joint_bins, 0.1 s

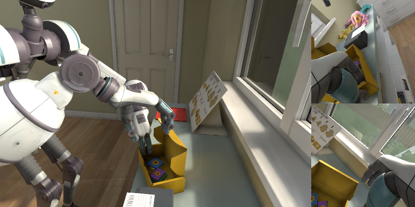R joints 64 50 -22 119 59 -73 12, 718 -229 1060, 20 12 -97, 84 48 24, 71, tips 21 12 154, 30 104 155, 6 104 155. L joints 69 30 -57 115 41 -73 6, 640 -50 850, 13 8 -99, -54 84 0, 5, tips 22 -47 153, 30 -72 154, 6 -73 154. Torso joints 450. Base. Camera 858 -682 1346, -24 89 -39, 96 27 1

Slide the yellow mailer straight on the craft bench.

128 128 128 128 128 128 128 154 128 128 128 128 128 128 128 128 128 128 128 128 128 128 128 128 0 128 128 128 128 129 127 128 128 128 128 128 128 128
